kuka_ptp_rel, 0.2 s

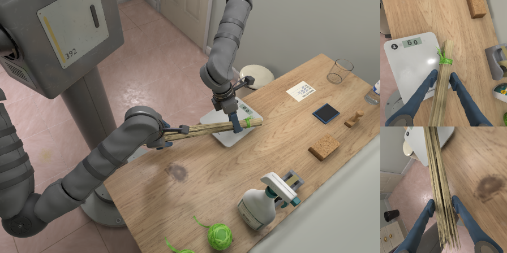R joints 34 29 -57 124 -152 102 4, 347 22 80, -6 50 -87, 60 -68 -43, 46. L joints 94 37 -120 114 -148 83 109, 534 195 84, 38 15 -91, 67 -73 16, 34. Camera 622 -362 799, -25 52 -81, 86 51 6

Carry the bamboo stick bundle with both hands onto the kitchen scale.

R: PTP_REL {A1 5.05, A2 -4.74, A3 -5.95, A4 -5.86, A5 1.10, A6 -4.84, A7 5.82}
R: GRIP(36.0)
L: PTP_REL {A1 -0.25, A2 4.68, A3 -0.60, A4 -2.49, A5 1.24, A6 -4.63, A7 -4.88}
L: GRIP(0.0)
